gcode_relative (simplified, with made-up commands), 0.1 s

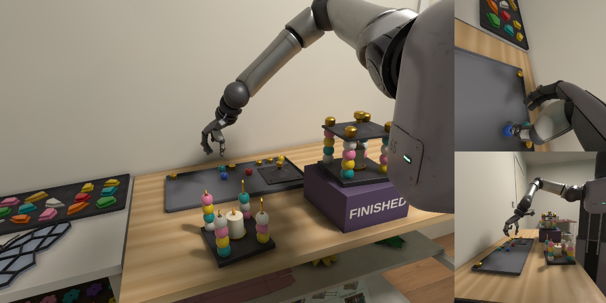R 470 -416 950, -3 -7 -100, 92 -40 0, 34, tips 12 16 104, 20 63 105, 5 63 105, -8 34 55. Base. Camera 255 316 1239, 22 -91 -36, -98 -20 -9

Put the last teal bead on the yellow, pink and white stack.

G91 G1 X3.2 Y-20.0 Z-6.3 A1.1 B-0.3 C-3.7 S34.1
